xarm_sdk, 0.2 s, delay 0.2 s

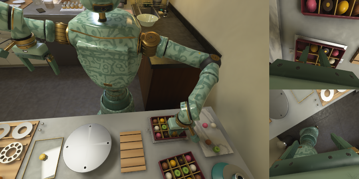R 343 -200 284, 0 1 -100, 0 -100 -1, 110. L 414 433 37, 0 0 -100, 26 -97 0, 33. Base. Camera 707 243 659, -66 -7 -75, -16 99 4
right.set_servo_cartesian([343.2, -200.3, 284.3, -179.6, 0.1, 0.1])
right.set_gripper_position(850)
left.set_servo_cartesian([414.1, 432.7, 36.8, 179.8, 0.2, 15.0])
left.set_gripper_position(258)
base.move(0.0, 0.0, 0.0)

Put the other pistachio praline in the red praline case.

right.set_servo_cartesian([343.1, -200.4, 284.3, -179.6, 0.1, 0.1])
left.set_servo_cartesian([415.8, 439.1, 51.3, 179.8, 0.1, 15.0])
base.move(0.0, 0.1, 0.0)
